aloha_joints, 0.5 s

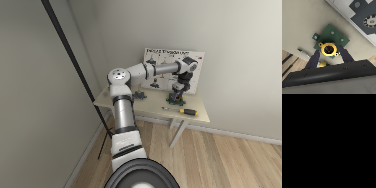R joints -21 104 89 93 76 90 -109, 724 -236 50, 0 0 -100, 61 -79 0, 63. Torso joints 536. Base. Head 1 42. Camera 254 2 494, 74 2 -67, 2 -100 0
[-0.374, 1.819, 1.561, 1.619, 1.318, 1.571, -1.906, 0.57, 0.536, 0.000, 0.000, 0.000, 0.020, 0.737]

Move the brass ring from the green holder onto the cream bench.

[-0.376, 1.816, 1.563, 1.620, 1.323, 1.567, -1.900, 0.21, 0.537, 0.000, 0.000, 0.000, 0.020, 0.737]
